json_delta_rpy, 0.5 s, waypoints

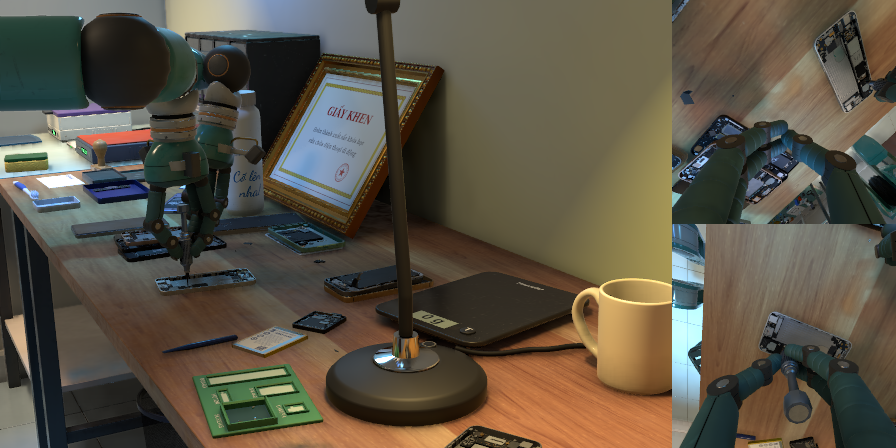R 514 -84 59, 0 0 -100, 95 30 0, 3, tips 0 -9 145, 12 9 146, -12 13 145. L 580 46 55, -29 -12 -95, -70 -65 29, 0, tips 0 6 145, 12 -4 146, -12 -3 146. Base. Camera 172 -1256 391, 43 87 -25, 90 -45 -2

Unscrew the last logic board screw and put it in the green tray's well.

{"right": {"position": {"x": 0.0, "y": 0.0, "z": 1.0}, "rotation": {"roll": 0.0, "pitch": 0.1, "yaw": -0.2}, "grip": 0.00, "thumb": {"thumb_x": 0.0, "thumb_y": 20.9, "thumb_z": -11.0}, "index": {"index_x": 0.0, "index_y": -9.5, "index_z": -3.7}, "middle": {"middle_x": 0.0, "middle_y": -22.3, "middle_z": -10.4}}, "left": {"position": {"x": 0.2, "y": 0.0, "z": -0.2}, "thumb": {"thumb_x": 0.0, "thumb_y": -1.8, "thumb_z": -0.7}, "index": {"index_x": 0.0, "index_y": 1.5, "index_z": -0.8}, "middle": {"middle_x": 0.0, "middle_y": 1.5, "middle_z": -0.5}}, "base": {"forward": 0.2, "left": 0.0, "turn_left": 0.0}}
